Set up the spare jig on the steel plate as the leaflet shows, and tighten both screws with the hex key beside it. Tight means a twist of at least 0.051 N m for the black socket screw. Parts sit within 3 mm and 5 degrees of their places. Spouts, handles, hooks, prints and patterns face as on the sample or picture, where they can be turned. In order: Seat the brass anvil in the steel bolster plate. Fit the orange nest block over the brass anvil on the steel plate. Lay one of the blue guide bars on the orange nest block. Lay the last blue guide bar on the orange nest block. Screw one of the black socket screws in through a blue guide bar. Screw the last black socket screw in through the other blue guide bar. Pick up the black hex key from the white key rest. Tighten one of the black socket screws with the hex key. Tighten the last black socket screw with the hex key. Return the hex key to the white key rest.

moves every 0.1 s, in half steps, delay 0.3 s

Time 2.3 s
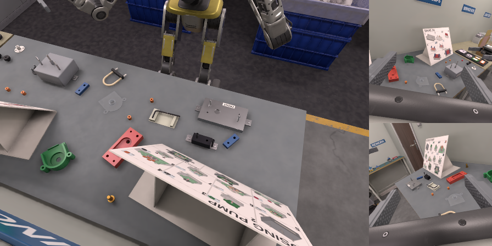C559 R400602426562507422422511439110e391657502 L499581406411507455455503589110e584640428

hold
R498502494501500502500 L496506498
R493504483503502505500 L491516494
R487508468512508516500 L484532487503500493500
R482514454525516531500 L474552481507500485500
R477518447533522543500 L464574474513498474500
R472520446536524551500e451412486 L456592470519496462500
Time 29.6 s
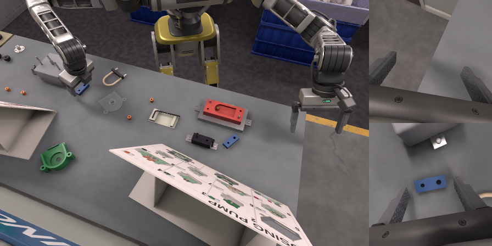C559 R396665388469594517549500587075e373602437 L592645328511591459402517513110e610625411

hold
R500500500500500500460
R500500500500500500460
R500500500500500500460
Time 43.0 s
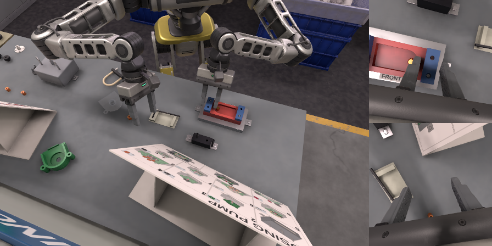C559 R466645341508591458447468421068e396611388 L517656360486591460406500533034e590632398

R574502479512452521500 L562462525500490497500e554456518
R592504474517432527500 L595480523502484496500e581450541
R604506470521418529500 L616498521504480495500e590462561
R612506467524412527500 L624504519503478493500
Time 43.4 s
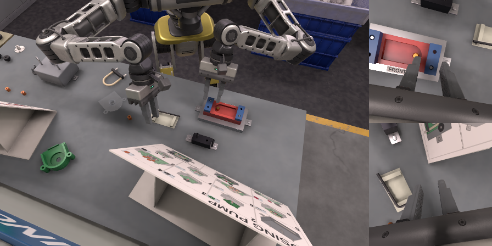C559 R475645338507593464462469413022e407610379 L522649363487591460405500532034e596626400

R607500468522414521500 L619502519503478493500
R600492471520422515500 L610500517503480493500
R587490475520432510500 L606498518500480493500
R574504479516446506500 L612496519500480493500
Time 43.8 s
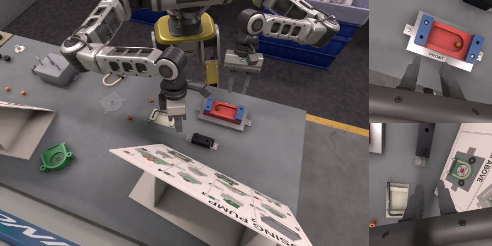C559 R498646331503599483525483405022e435606369 L546648368497592460402504517034e615620415

R556522482512458504500 L618492521501478492500
R529530489506476501500 L621490522500476490500
R509528496 L617490522500476490500
R499516498 L604492522500480493500
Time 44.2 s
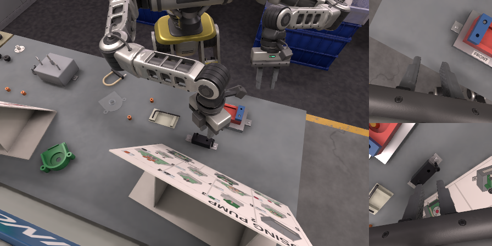C559 R516646327501600499566499425022e460603369 L571648372507592461400509502034e626617434

L586494517499488496500
L560496511499494496500
L533496506
L514498502
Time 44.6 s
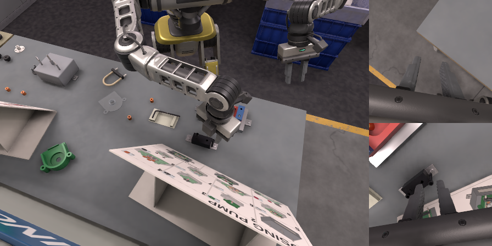C559 R518651326500600500571500430022e461605369 L597646378519591463402515486034e631611453

hold
hold
hold
hold
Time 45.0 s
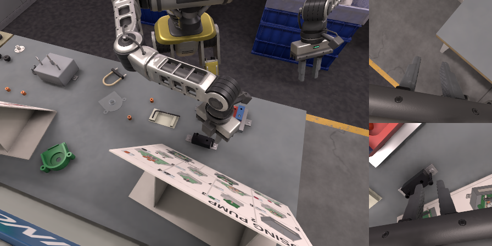C559 R518651326500600500571500430022e461605369 L601645379520591463402516485034e631610457

R500510500500494500500 L500500500
R500520500501488502500
R500524500501486502500
R500522500500486500500
R500514500
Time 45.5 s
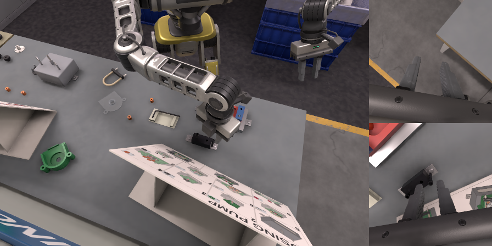C559 R518652326500600500573500432022e461606369 L601645379521591463402516485034e631610456

R499504498500496500500
R500500500
R500500500500500500478
hold
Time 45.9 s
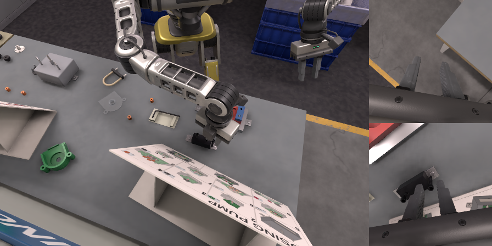C559 R518656326500600500578500438022e461608369 L601645379521591463402516485034e631610456

hold
hold
hold
hold
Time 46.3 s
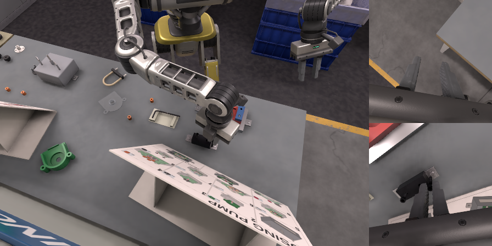C559 R518656326500600500579500438008e461608369 L601645379521591463402516485034e631610456

R500488500
R500474500
R501456502500498500500
R503446505500490500500
R516450516500462500500
R529462531501432502500
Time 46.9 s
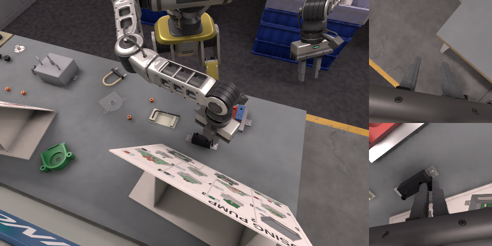C559 R518652325500600500579500438008e462605370 L601645379521591463402516485034e631610456

R541476544501410502500
R548486554503400500500
R551488557503396500500
R552486559502394499500
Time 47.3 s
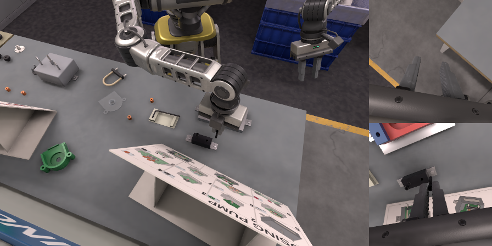C559 R524642332499600500598501480008e465600371 L601645379521591463402516485034e631610456

R549488558502394499500
R545494554500400497500
R542502546500414497500
R536506541499434498500
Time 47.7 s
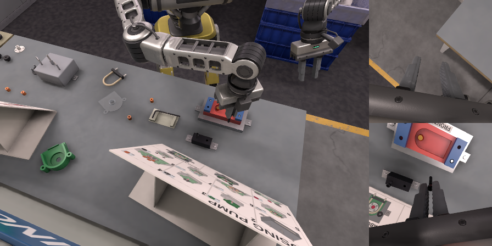C559 R534639344499600501583500555008e470599372 L601645379521591463402516485034e631610456

R528506532499460498500
R518504522500482500500
R510504510500494500500
hold
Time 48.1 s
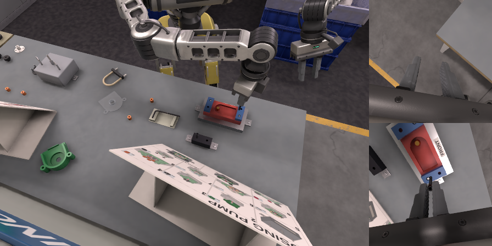C559 R542640353500600500548500588008e475599374 L601645379521591463402516485034e631610456

hold
hold
R500508500500492500500
R499516498498486501500
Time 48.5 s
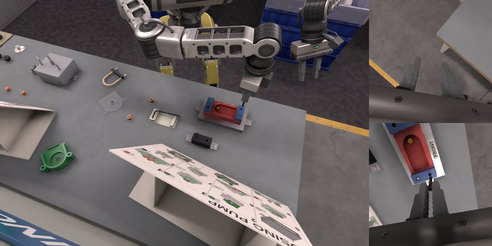C559 R544641355500600500544500590008e475599374 L601645379521591463402516485034e631610456

R499520498498488501500
R499522498500492500500
R500528500
R500534500
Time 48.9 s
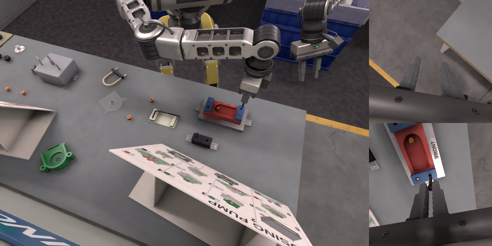C559 R543643354499600499538501592008e475600374 L601645379521591463402516485034e631610456

R500534500
R500532500
R500526500
R500518500
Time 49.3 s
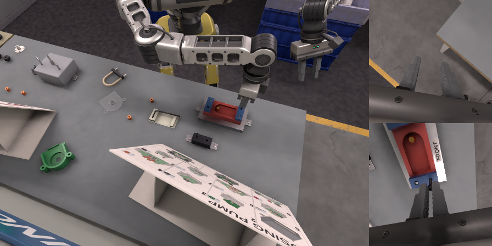C559 R543649354500600499536501593008e475604373 L601645379521591463402516485034e631610456

hold
R500504500
hold
hold
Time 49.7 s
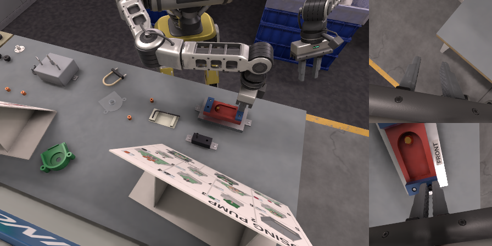C559 R543654355500600500536500593008e474606373 L601645379521591463402516485034e631610456

R500504500498530501500
R500504500498566501500
R500504500500594500500
R500504500500610500500
R500504500500618500500
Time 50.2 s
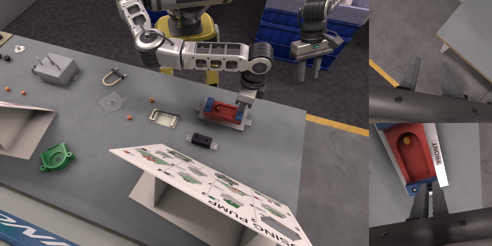C559 R543654355499600499550501587008e474606373 L601645379521591463402516485034e631610456

R500504500500622500500e502510499
R500504500500622500500
R500504500500622500500
R500504500500622500500
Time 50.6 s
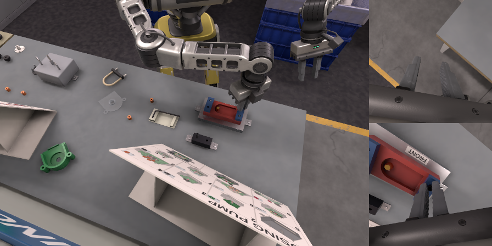C559 R543654355499600500599501512008e475607374 L601645379521591463402516485034e631610456

R500504500502620499500
R500504500502620499500
R500504500500622500500e500512500
R500504500501622502500
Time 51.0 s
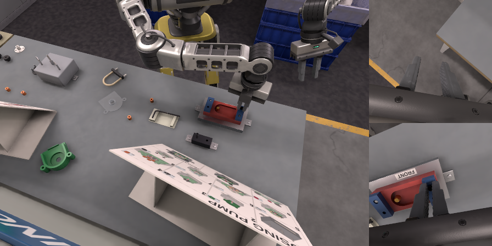C559 R543654355499600500579501438008e475607374 L601645379521591463402516485034e631610456

R500504500501622502500
R500504500500622500500
R500504500500622500500
R500504500500620500500
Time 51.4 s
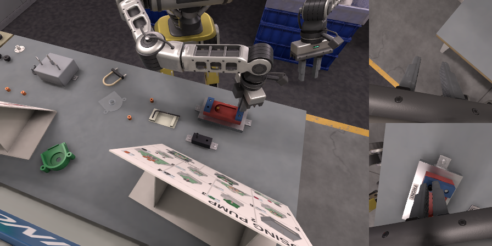C559 R544654355500600501501501400008e475609374 L601645379521591463402516485034e631610456

R500502500500620500500
R500502500500622500500
R500502500501622502500e504510502
R500502500500622500500
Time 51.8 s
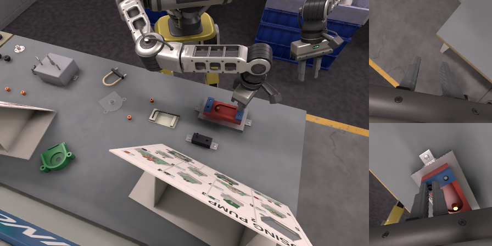C559 R544654355501600500423501436008e474610373 L601645379521591463402516485034e631610456

R500502500500620500500
R500502500500620500500
R500502500500622500500
R500502500500622500500e505516504
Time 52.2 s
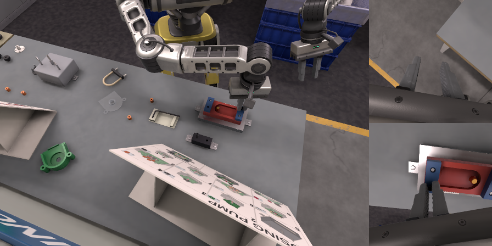C559 R544654355501600499402501522008e474611373 L601645379521591463402516485034e631610456

R500502500500618500500
R500502500502602499500
R500502500502580499500
R500502500500546500500
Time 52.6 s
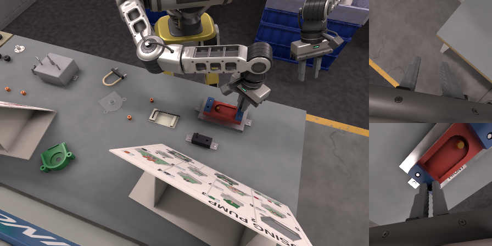C559 R543654355500600499456501590008e475614374 L601645379521591463402516485034e631610456

hold
hold
hold
R500502500500500500510
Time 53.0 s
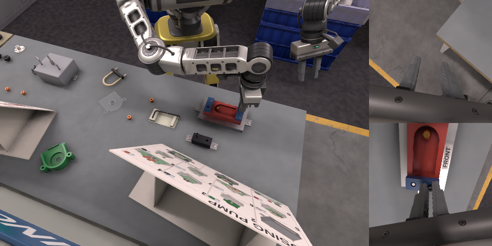C559 R543654355500600499503501600008e476614374 L601645379521591463402516485034e631610456

R500502500500500500509
hold
hold
R500500500500482500500
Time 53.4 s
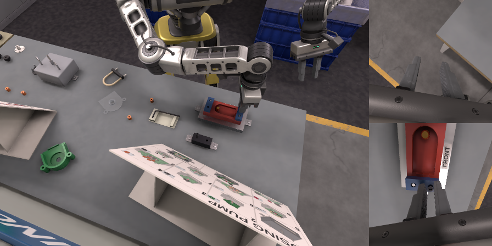C559 R543654355500600499503501600017e476615374 L601645379521591463402516485034e631610456

R500500500500454500500
R500500500500424500500
R499498498500398500500
R500498500500384500500
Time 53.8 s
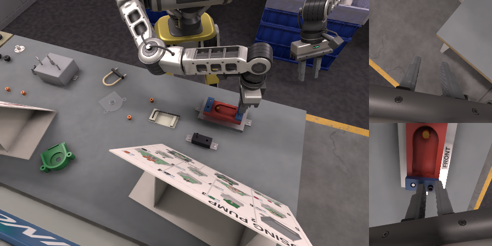C559 R543654355500600499487501599017e475614374 L601645379521591463402516485034e631610456

R502500499500380500500
R503500500500380500500
R500500500500380500500
R500498500500380500500
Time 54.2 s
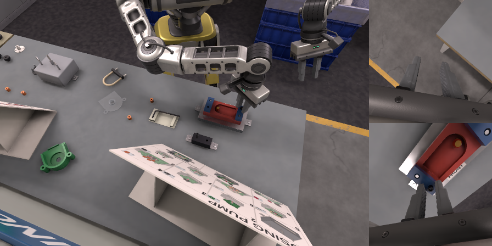C559 R544654354501600499419501558017e475612374 L601645379521591463402516485034e631610456

R500498500500380500500
R501500502500380500500
R501500502500380500500
R500500500502380499500
